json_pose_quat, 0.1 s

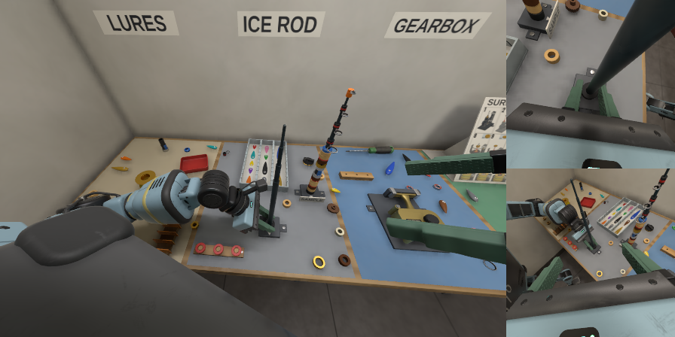R 401 -88 331, 20 75 -63, 97 -25 0, 110. L 436 93 30, 25 -64 -73, -93 -37 0, 29. Base. Head 26 46. Camera 202 35 505, 63 30 -72, 44 -90 0
{"right": {"position": [0.401, -0.088, 0.331], "rotation": [0.264, -0.715, -0.551, -0.340], "gripper": 0.110}, "left": {"position": [0.436, 0.093, 0.030], "rotation": [0.206, 0.768, -0.524, 0.306], "gripper": 0.029}, "base": [0.000, 0.000, 0.000], "head": [0.452, 0.800]}

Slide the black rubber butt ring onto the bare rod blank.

{"left": {"gripper": 0.044}}
